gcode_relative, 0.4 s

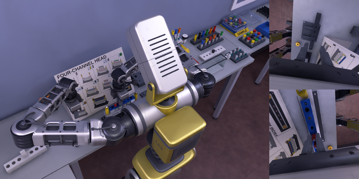R 348 23 128, 0 0 -100, -100 -3 0, 12. L 364 272 187, 0 0 -100, 100 3 0, 36. Base. Camera -383 428 1216, 54 -37 -76, -53 -84 3

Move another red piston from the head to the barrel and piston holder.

T1 G91 G1 X-0.1 Y-0.3 Z41.8 A0.0 B0.0 C0.0 S0.3
